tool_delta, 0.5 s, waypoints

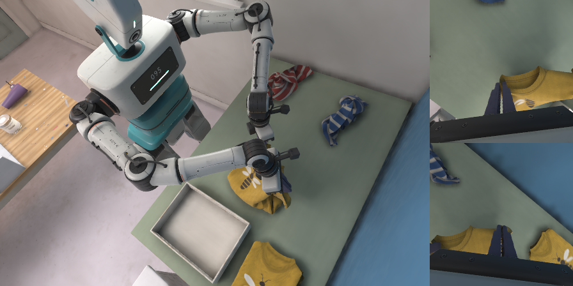R 75 841 292, 34 94 -6, -6 -4 -100, 3. L 10 884 485, 0 100 -3, 29 -3 -96, 6. Base. Camera 1004, -17 85 50, 98 20 0

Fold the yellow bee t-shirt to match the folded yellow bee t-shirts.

R483499441504500509497 L487487416495499509495 B500500500
